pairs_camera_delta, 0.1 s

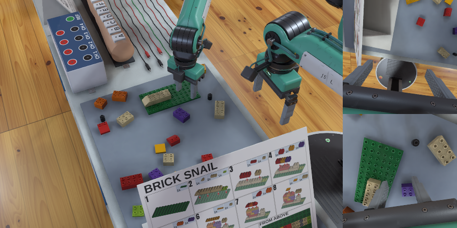R 48 -76 1315, 4 66 75, 79 44 -43, 49. L 240 -28 975, 3 66 75, -39 -68 62, 110. Base. Camera 1020, -3 -66 -75

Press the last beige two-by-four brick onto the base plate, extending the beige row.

R: position x=+50 y=+12 z=-10 rotation rx=-0.6 ry=-10.7 rz=-12.6 | L: position x=+0 y=+0 z=+0 | base forward=+0 left=+0 turn_left=+0.0
